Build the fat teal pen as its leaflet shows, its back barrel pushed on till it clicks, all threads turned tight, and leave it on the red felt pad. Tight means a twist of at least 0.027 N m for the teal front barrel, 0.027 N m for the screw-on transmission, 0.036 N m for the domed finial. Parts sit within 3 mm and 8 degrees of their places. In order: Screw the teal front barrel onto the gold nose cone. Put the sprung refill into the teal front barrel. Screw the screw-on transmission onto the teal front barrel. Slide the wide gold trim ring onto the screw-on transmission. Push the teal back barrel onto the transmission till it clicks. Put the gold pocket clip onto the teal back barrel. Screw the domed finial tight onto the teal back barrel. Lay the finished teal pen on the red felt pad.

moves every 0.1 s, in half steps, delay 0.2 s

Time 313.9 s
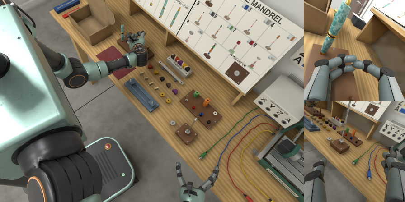C564 R554706279534536587590462480126t500425646i512574647m488574647e485637188 L489717458485535592580449532000t500505629i512496630m488495631e430675366

hold
Li500501499
hold
L496500502
L496502502i500501500
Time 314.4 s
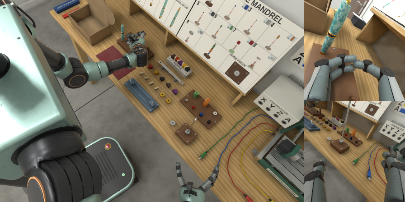C564 R554706279534536587590462480126t500425646i512574647m488574647e485637188 L489717458485535592580449532000t500505629i512496630m488496631e431675366

hold
hold
hold
L496504500
Li500502499
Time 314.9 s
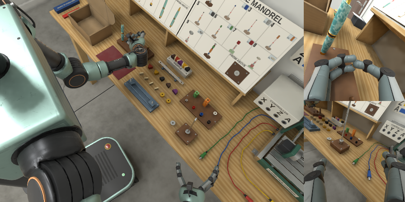C564 R554706279534536587590462480126t500425646i512574647m488574647e485637188 L489717458485535592580449532000t500506629i512496630m488496630e431675366

Lm500502499
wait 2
L498500500
L496498500
L496496502
Li500501499m500501499
hold
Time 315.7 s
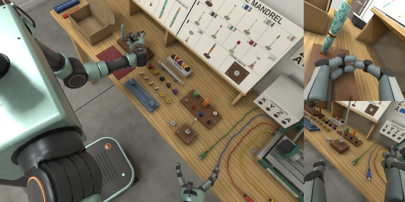C564 R554706279534536587590462480126t500425646i512574647m488574647e485637188 L488717458485536592580449532000t500506629i512496630m488496631e430676366

L498498502
hold
hold
hold
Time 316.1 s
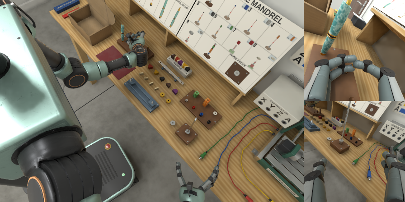C564 R554706279534536587590462480126t500425646i512574647m488574647e485637188 L488717458485535592580449532000t500505629i512496630m488496631e430675366

L498500500
L496502500
hold
L498502500
hold
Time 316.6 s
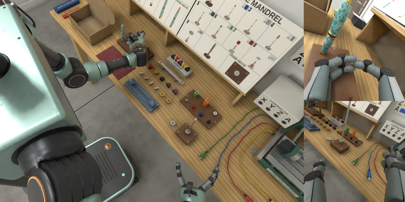C564 R554706279534536587590462480126t500425646i512574647m488574647e485637188 L488717458485535592580449532000t500505629i512496630m488496631e430676366

L498500502
hold
hold
L496500500
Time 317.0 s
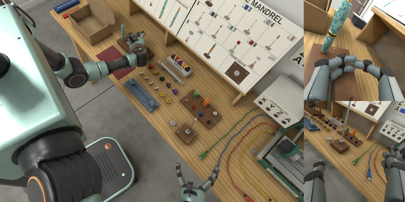C564 R554706279534536587590462480126t500425646i512574647m488574647e485637188 L488717458485535592580449532000t500505629i512496630m488496631e430675366

L496502500
L498504500
L498504500
hold
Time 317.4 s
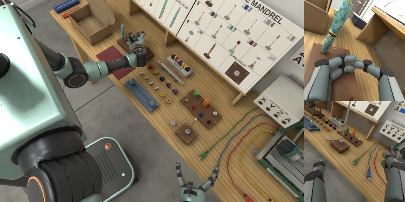C564 R554706279534536587590462480126t500425646i512574647m488574647e485637188 L488718458485535592580449532000t500505629i512496630m488496630e430675366

hold
L496502500500506500500
L496500498500512500500m500502499
L496500500500516500500t500497499
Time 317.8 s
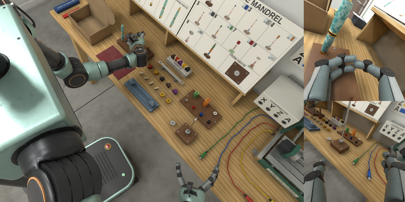C564 R554706279534536587590462480126t500425646i512574647m488574647e485637188 L489718458488535593581449530000t500505629i512496630m488496630e430676366

L498500500500518500500i500502499
L498500500500514500500
L498502498500510500500t500499499i500501500
L498502500500506500500
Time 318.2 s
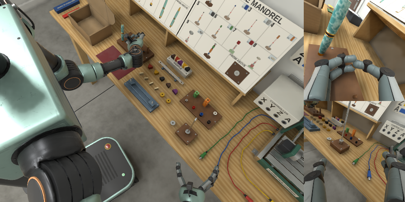C564 R554706279534536587590462480126t500425646i512574647m488574647e485637188 L489718458497535594583449522000t500505629i512496630m488496631e424678364

L496502500
hold
hold
hold
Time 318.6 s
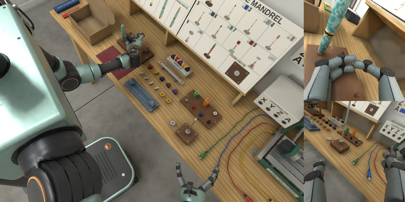C564 R554706279534536587590462480126t500425646i512574647m488574647e485637188 L489718458499535594584449520000t500506629i512496631m488496631e423678364

Lt500499500m500501500
L494500502t500499500i500501500m500501500
L492500501t500502500i500498500m500498500
L490500501t500501500i500499500m500499500
L490500499t500502500i500498500m500498500
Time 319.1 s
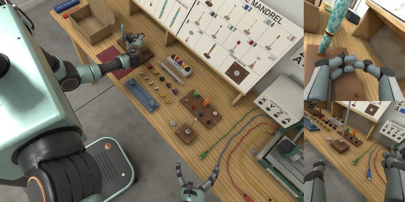C564 R554706279534536587590462480126t500425646i512574647m488574647e485637188 L488718458499535594584449520000t500506629i512496631m488495631e422678364

L492498499t500501500i500499500m500500499
L492498499t500509500i500491500m500490499
L492498499i500491500m500491500
L492498497t500506500
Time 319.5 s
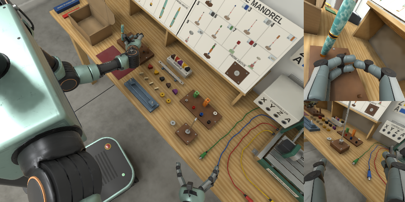C564 R554706279534536587590462480126t500425646i512574647m488574647e485637188 L487719458499535594584449520000t500509629i512493631m488493630e421678363

L494498496
L495498492
L493498489
L491498487
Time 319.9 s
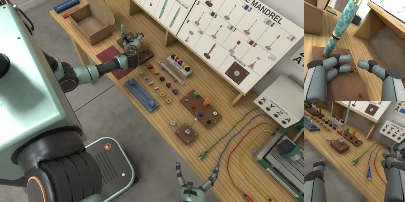C564 R554706279534536587590462480126t500425646i512574647m488574647e485637188 L486718457499535594584449520013t500515629i512486631m488485631e420679362

L491496487
L489492487
L489488487
hold
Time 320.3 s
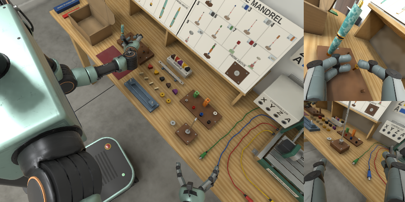C564 R554706279534536587590462480126t500425646i512574647m488574647e485637188 L485718454499535594584449520013t500516629i512486631m488485631e418679359

hold
hold
hold
hold
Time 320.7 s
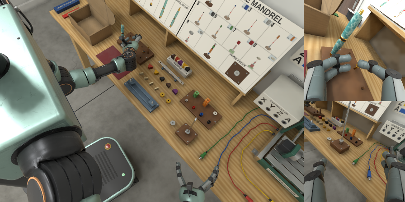C564 R554706279534536587590462480126t500425646i512574647m488574647e485637188 L484717453499535594584449520013t500516629i512486631m488485631e418679358

L498496500495492488500m500501500
L498492500488482475500
L500486502480472463500
L502486504477464454500
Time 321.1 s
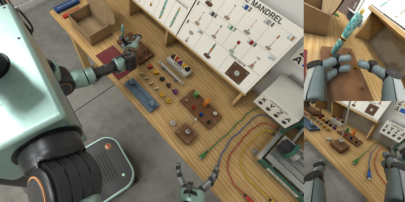C564 R554706279534536587590462480126t500425646i512574647m488574647e485637188 L484716453497539592578443527013t500516629i512486631m488486631e419679359

L502486504475456450500
L502486504475454452500
L504486506475452454500
L505490508475448456500
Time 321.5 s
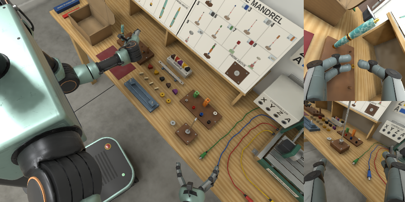C564 R554706279534536587590462480126t500425646i512574647m488574647e485637188 L485714453488557581543429556012t500516629i512486631m488486631e424678364

L505492508477446458500
L507494511477446460500
L507496511476444462500
L507498511476442466500
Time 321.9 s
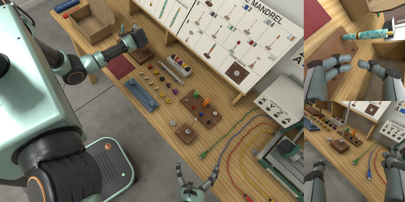C564 R554706279534536587590462480126t500425646i512574647m488574647e485637188 L486713454481572566502433574012t500515629i512486631m488486631e431674375

L507500511476440468500
L507502513476440470500
L507504513476440472500
L505504510476440474500
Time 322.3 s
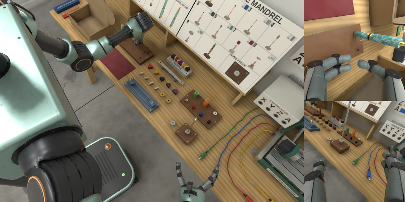C564 R554706279534536587590462480126t500425646i512574647m488574647e485637188 L488714456476587543454451574012t500515629i512486631m488486631e436667388

L505508510474438476500
L505510510471436478500
L503514510471438482500
L501516508473442484500
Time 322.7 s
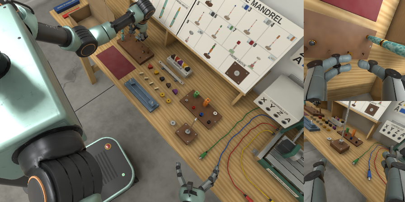C564 R554706279534536587590462480126t500425646i512574647m488574647e485637188 L490716457479597516419474552012t500515629i512486631m488486631e440658400

L500514504479454489500
L496510502484468493500
L496504500492484495500
hold
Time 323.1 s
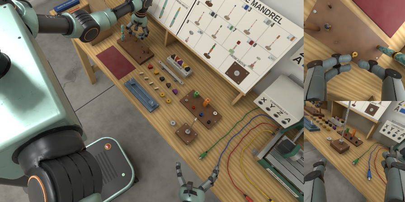C564 R554706279534536587590462480126t500425646i512574647m488574647e485637188 L491719458487599492403489521012t500515629i512486631m488486631e442651408

hold
hold
hold
L500508500500502500500
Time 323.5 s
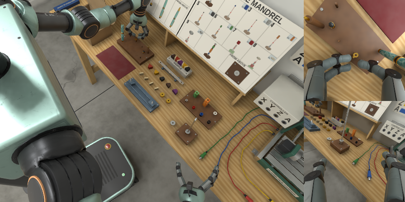C564 R554706279534536587590462480126t500425646i512574647m488574647e485637188 L491719458489599489402491516012t500515629i512486631m488486631e442650408

L500518500500502498500
L500520500502502498500
L498516500
L496512498
L496510498
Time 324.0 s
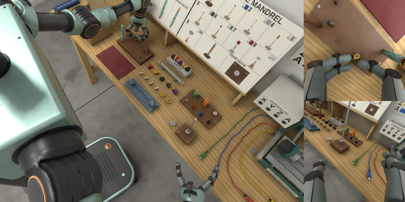C564 R554706279534536587590462480126t500425646i512574647m488574647e485637188 L491723458489599490402491517012t500515629i512486631m488486631e443650408

hold
hold
hold
L496498500
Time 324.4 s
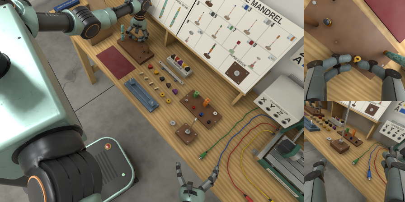C564 R554706279534536587590462480126t500425646i512574647m488574647e485637188 L491725458489599490402491517012t500515629i512486631m488486631e443650408

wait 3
Lt500495500i500505500m500505500
hold
Li500505500m500505500
Lt500496500i500505500m500505500
Li500505500m500505500
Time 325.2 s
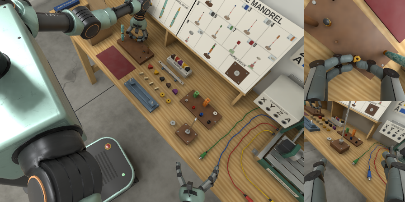C564 R554706279534536587590462480126t500425646i512574647m488574647e485637188 L491725458489599490402491517004t500511629i512490631m488491631e443650408

Lt500496500i500505500
Lt500496500i500500499
Lt500500499i500501498m500500499
Li500502498
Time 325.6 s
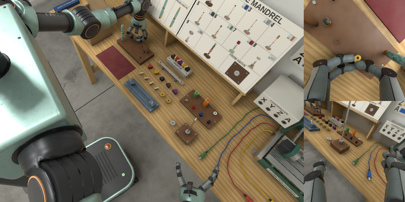C564 R554706279534536587590462480126t500425646i512574647m488574647e485637188 L491725458489599490402491517000t500508630i512492631m488495631e443650408

hold
Lt500499499i500503499m500501500
hold
hold
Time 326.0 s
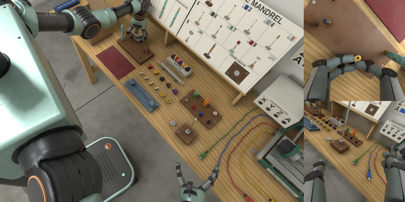C564 R554706279534536587590462480126t500425646i512574647m488574647e485637188 L491725458489599490402491517000t500509629i512493631m488495630e443650408

L496494500
L498490500
L498486500
L498486502
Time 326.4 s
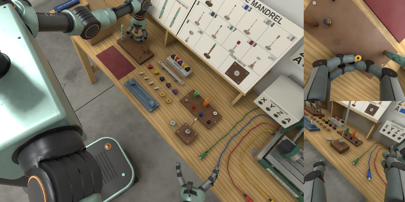C564 R554706279534536587590462480126t500425646i512574647m488574647e485637188 L491724458489599490402491517000t500509629i512493631m488496630e442650408

L498490500
L498492500
hold
hold
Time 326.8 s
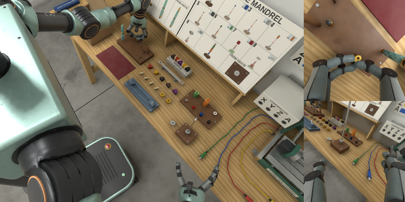C564 R554706279534536587590462480126t500425646i512574647m488574647e485637188 L491722458489599490402491517000t500509629i512493631m488496630e442650408

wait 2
L498496500
hold
L498496500
L498496500
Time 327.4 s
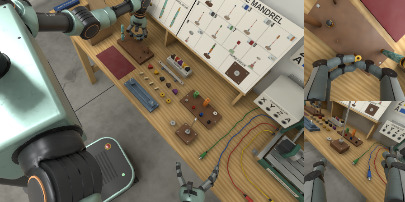C564 R554706279534536587590462480126t500425646i512574647m488574647e485637188 L491722458489599490402491517000t500509629i512493631m488496630e442650408

hold
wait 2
L498482502
L500466502502496498500
L498448502506486498500
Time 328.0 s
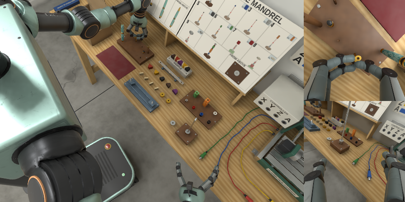C564 R554706279534536587590462480126t500425646i512574647m488574647e485637188 L491721458489599490402491517000t500509629i512493631m488496630e442650408

L496436500512476497500
L496426502516468497500
L492426501516466497500
L480436505516466497500
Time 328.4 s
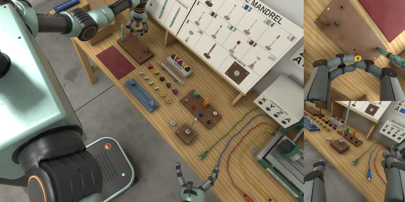C564 R554706279534536587590462480126t500425646i512574647m488574647e485637188 L491710459492600496400492505000t500509629i512493631m488496630e437655407

L464448506516468495500
L445464506516470495500
L433476508514470497500
L435486506512474499500
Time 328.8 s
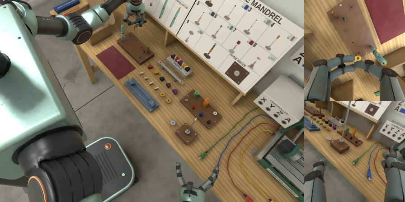C564 R555706279534536587590462480126t500425646i512574647m488574647e485637188 L486698460495600507402496480000t500509629i512493631m488496630e428659407

L450492505508480499500
L464504502504488498500
L478514499
L490514499
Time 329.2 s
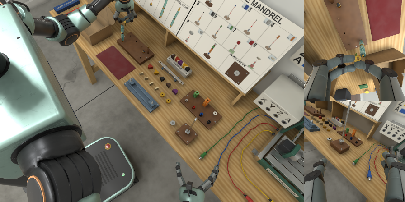C564 R554706279534536587590462480126t500425646i512574647m488574647e485637188 L474695462495599514407500463000t500509629i512493631m488496630e416661408

hold
hold
hold
hold
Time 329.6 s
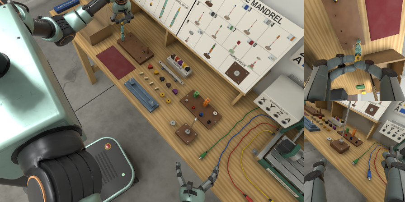C564 R554706279534536587590462480126t500425646i512574647m488574647e485637188 L473698462495599514407500463000t500509629i512493631m488496630e414662408

hold
hold
L500498498
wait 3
L496500500
L496502502
L498504502
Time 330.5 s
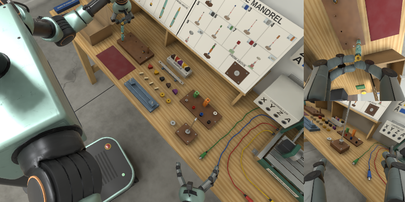C564 R554706279534536587590462480126t500425646i512574647m488574647e485637188 L473698461495599514407500463000t500509629i512493631m488496630e414662408

L498502500
hold
hold
L498500500
L498502498
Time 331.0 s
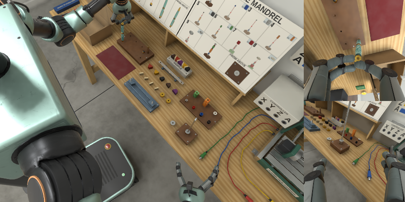C564 R554706279534536587590462480126t500425646i512574647m488574647e485637188 L473698462495599514407500463000t500509629i512493631m488496630e414662408

L498502498
L498502500
hold
hold
hold
